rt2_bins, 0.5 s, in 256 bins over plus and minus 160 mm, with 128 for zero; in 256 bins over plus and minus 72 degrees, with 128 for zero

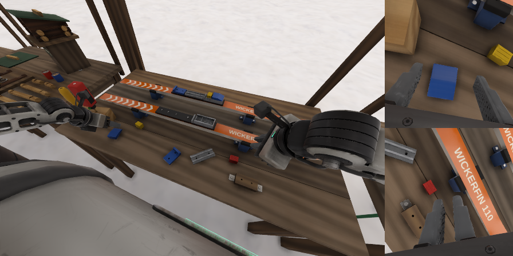R 371 -69 192, 45 22 -87, 88 -25 39, 13. L 309 519 75, 49 10 -87, 21 -98 0, 70. Base. Head 23 52. Camera 110 29 518, 57 24 -78, 39 -92 0

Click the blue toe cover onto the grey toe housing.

0 128 128 128 128 128 128 225 125 128 119 128 128 128 93 128 128 128 128 128
